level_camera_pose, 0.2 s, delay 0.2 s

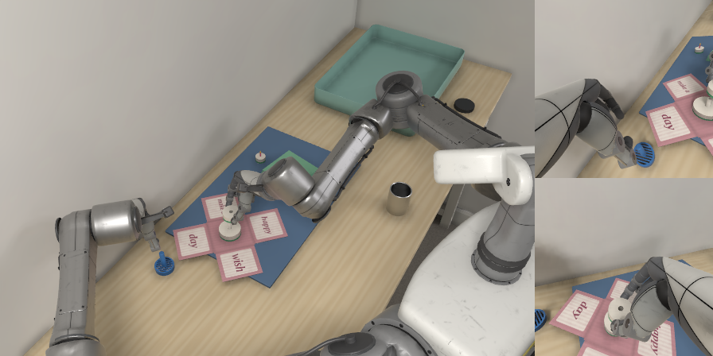R -90 949 836, -42 90 -12, -26 1 97, 22, tips 14 22 134, 16 72 135, 7 49 68, -11 46 61. L -261 942 757, 23 97 11, 41 0 -91, 19, tips 16 -26 122, 17 -75 123, 7 -47 81, -11 -43 72. Base. Camera 1850, 0 71 70, 100 1 0
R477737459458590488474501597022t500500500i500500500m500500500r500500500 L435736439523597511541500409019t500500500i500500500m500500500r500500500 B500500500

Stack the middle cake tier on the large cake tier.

R476741461457590489475500597007t500512498i502489498r500499500 L435736439523597510541500409019
